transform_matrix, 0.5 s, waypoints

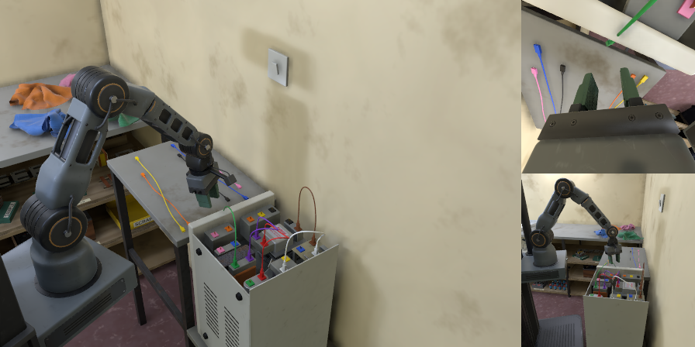R 486 -95 87, 9 -11 -99, -98 -20 -7, 38. Camera -425 -899 968, 69 47 -55, 57 -82 1
matrix: 0.188 -0.978 0.091 0.486 -0.974 -0.198 -0.108 -0.095 0.124 -0.068 -0.990 0.087; gripper: 0.038

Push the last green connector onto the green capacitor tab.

matrix: 0.044 -0.995 0.091 0.486 -0.992 -0.054 -0.116 -0.095 0.120 -0.085 -0.989 0.065
